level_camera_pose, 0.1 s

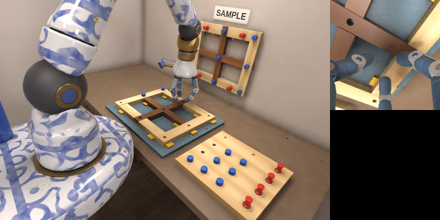R 86 352 702, -1 100 0, 76 0 65, 36, tips 0 -26 147, 22 13 146, -22 13 147. Base. Camera 1276, 3 51 86, 100 -6 0
R522588426499600500576500565036t500500500i500500500m500500500 B500500500

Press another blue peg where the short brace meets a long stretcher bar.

R528588412499600499576501565036
